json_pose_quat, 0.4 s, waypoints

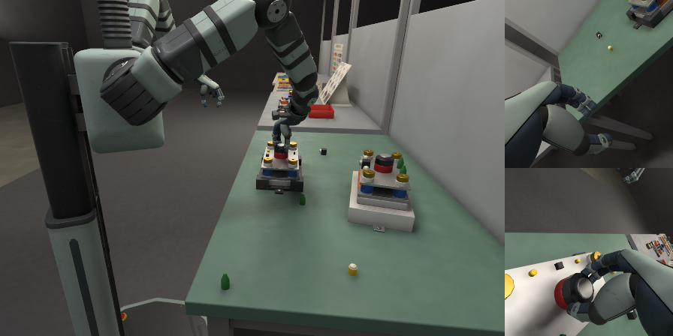R 482 -32 950, 0 0 -100, 1 100 0, 36, tips 10 15 104, 20 64 105, 5 63 105, -8 36 47. L 374 390 1015, 0 -1 -100, -94 34 -1, 37, tips 12 -15 105, 20 -64 105, 5 -64 105, -8 -34 55. Base. Camera 53 -863 1248, 34 86 -37, 93 -37 1
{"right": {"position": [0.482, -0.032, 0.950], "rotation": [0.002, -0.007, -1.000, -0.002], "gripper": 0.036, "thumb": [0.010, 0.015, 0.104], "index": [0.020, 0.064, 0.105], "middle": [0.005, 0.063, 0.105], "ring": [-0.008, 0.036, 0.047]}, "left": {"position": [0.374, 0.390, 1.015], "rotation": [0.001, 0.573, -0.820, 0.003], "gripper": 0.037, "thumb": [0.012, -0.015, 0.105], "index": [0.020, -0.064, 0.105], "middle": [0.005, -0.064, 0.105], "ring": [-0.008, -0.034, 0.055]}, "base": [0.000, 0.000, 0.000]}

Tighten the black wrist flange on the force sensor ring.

{"right": {"position": [0.481, -0.034, 0.950], "rotation": [0.003, -0.138, -0.990, -0.001], "gripper": 0.021, "thumb": [0.018, 0.035, 0.100], "index": [0.019, 0.053, 0.103], "middle": [0.005, 0.052, 0.102]}, "left": {"position": [0.374, 0.389, 1.016], "rotation": [0.000, 0.571, -0.821, 0.001], "gripper": 0.038, "thumb": [0.012, -0.014, 0.105], "index": [0.020, -0.065, 0.106], "ring": [-0.008, -0.034, 0.054]}}
